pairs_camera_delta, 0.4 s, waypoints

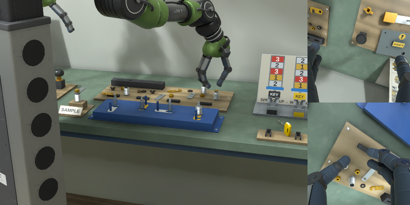R 192 -65 1501, -5 94 33, -93 8 -37, 29, tips 0 -24 145, 12 22 146, -12 22 147. L -363 -252 1630, 16 93 33, -98 11 15, 126, tips 0 75 145, 12 -74 147, -12 -74 147. Base. Camera 552, -1 -94 -35

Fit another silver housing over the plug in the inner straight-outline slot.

R: position x=+22 y=+4 z=+58 rotation rx=+0.2 ry=-1.3 rz=-0.9 grip=+1 thumb thumb_x=+0 thumb_y=+0 thumb_z=+0 index index_x=+0 index_y=+0 index_z=+0 middle middle_x=+0 middle_y=+0 middle_z=+0 | L: position x=+0 y=+0 z=+0 | base forward=+0 left=+0 turn_left=+0.0
